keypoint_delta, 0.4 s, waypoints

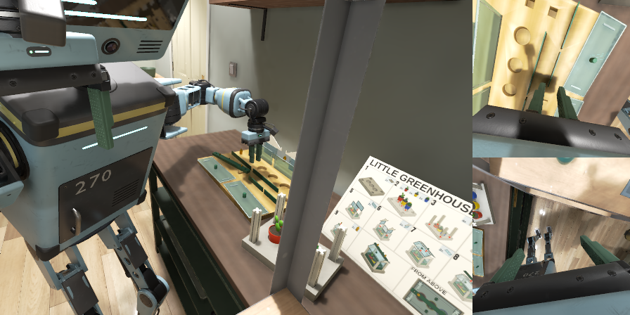R -189 134 251, 0 100 0, -50 0 -86, 110. L 109 467 941, 6 99 -9, -81 0 -59, 24. Base. Camera 600, 3 44 90, 100 -7 0

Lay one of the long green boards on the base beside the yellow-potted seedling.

R500500500 L467533648486501522491500515 B500500500
